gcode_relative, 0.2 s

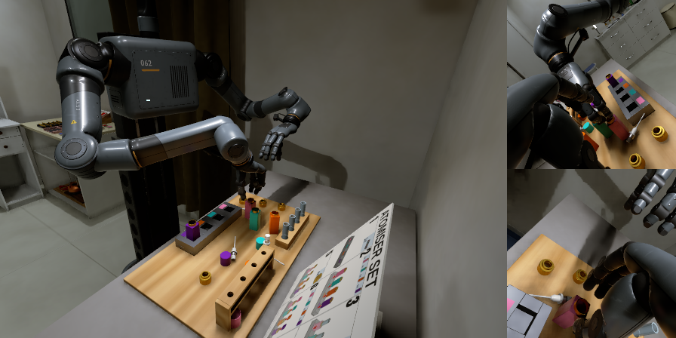R 475 40 108, 0 0 -100, -9 100 0, 36, tips 16 20 123, 26 73 125, 6 73 125, -13 40 66. L 448 193 181, 5 -34 -94, -12 93 -35, 96, tips 17 13 122, 29 -106 123, 6 -107 125, -18 -107 121. Camera 925 -482 493, -58 70 -40, 76 65 4

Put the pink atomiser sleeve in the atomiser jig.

T1 G91 G1 X0.5 Y6.2 Z-1.6 A0.0 B0.0 C0.0 S36.7
